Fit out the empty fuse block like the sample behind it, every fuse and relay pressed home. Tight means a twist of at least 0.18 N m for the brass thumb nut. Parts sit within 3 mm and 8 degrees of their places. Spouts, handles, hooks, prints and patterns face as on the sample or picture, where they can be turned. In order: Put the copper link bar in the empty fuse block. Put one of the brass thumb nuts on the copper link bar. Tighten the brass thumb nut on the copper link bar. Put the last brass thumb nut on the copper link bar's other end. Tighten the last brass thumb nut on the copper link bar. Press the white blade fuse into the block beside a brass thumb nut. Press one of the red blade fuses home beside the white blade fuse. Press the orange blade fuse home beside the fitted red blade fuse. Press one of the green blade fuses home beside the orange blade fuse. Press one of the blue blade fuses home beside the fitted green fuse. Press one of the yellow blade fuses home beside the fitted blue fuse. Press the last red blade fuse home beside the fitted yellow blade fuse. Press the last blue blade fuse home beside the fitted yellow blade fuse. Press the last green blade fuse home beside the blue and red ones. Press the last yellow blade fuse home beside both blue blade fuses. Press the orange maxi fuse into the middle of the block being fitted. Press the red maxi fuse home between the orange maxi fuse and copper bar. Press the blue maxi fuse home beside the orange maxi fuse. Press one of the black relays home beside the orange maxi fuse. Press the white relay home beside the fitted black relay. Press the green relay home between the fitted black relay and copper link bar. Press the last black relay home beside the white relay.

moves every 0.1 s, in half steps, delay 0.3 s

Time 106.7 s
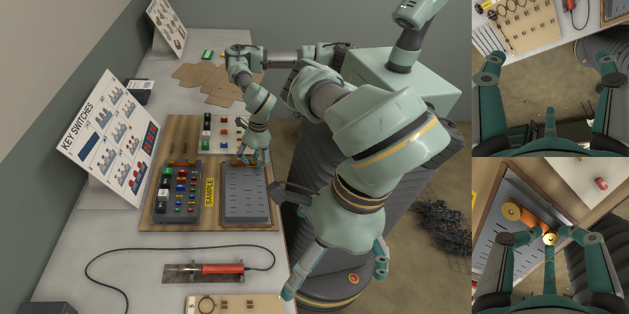C544 R521674423500600500586500551031t500477647i520512647m479511646e507612491 L537601301500600500479500598142t500582647i571459647m429459647e538568366

R502498501500348500500
R502498501500350500500m500501500
R502498501499350502500
R502498501499350502500
R502496501500350500500
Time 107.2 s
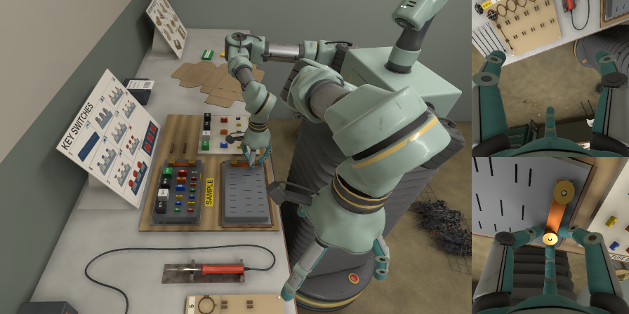C544 R521674423500600500503500600032t500476647i520512647m479512647e507601490 L537601301500600500479500598142t500582647i571459647m429459647e538568366

R502496501502350501500
R502496501502350501500
R502498501500348500500
R501498503500348500500
R501498503500350500500
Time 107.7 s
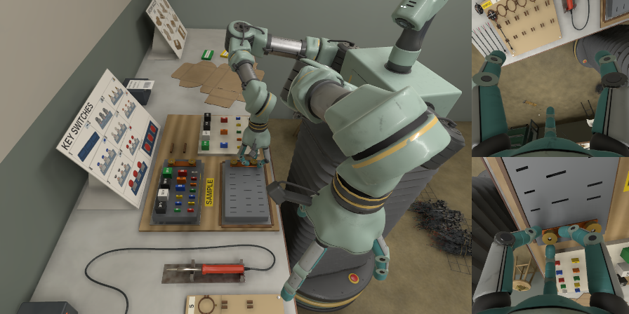C544 R521674423500600500412500548032t500476647i520512647m479512646e507592488 L537601301500600500479500598142t500582647i571459647m429459647e538568366

R504498502500358500500
R502498501500398500500
hold
hold
hold
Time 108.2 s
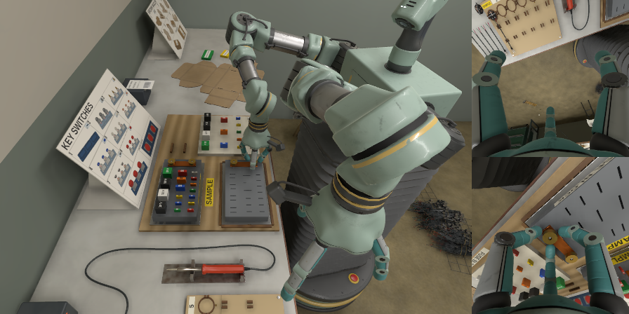C544 R521674423500600500417500445032t500476647i520512647m479512646e509586486 L537601301500600500479500598142t500582647i571459647m429459647e538568366

hold
hold
R504498502500514500500t500506500i496497500m504498500
R504498502500534500500
R504498502500568500500t500506500i496497500m504498500
R501496503500598500500t500501500i495497500m504498500
